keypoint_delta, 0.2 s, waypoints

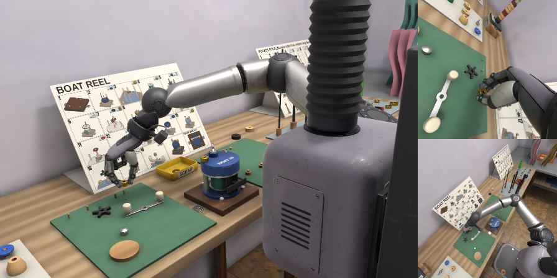R -219 374 750, 1 100 0, -98 1 -19, 11, tips 13 27 104, 20 50 106, 5 51 106, -8 35 48. Base. Camera 429, -2 35 94, 100 5 0

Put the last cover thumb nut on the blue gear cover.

R521457506486500504514499492t501510497i499494498m500496499r500501499 B500500500
